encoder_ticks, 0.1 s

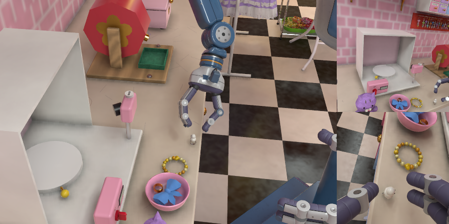R joints 123 58 138 -34 37 5, 421 -222 907, 60 40 -69, 75 -58 32, 32, tips 0 -25 145, 12 24 146, -12 24 146. L joints 137 36 100 67 -71 -49, 583 176 1183, 30 -95 -6, -95 -31 8, 126, tips 0 75 145, 12 -74 147, -12 -74 147. Torso joints 805. Camera 962 348 1592, -48 -61 -64, -79 61 1
3444,2706,3619,1664,2472,2101,32,0,-25,145,12,24,146,-12,24,146,3608,2455,3184,2811,1242,1487,126,0,75,145,12,-74,147,-12,-74,147,805

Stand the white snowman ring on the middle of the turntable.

3415,2653,3604,1628,2504,2171,28,0,-21,144,12,21,146,-12,22,146,3606,2453,3182,2812,1240,1487,126,0,75,145,12,-74,147,-12,-74,147,805
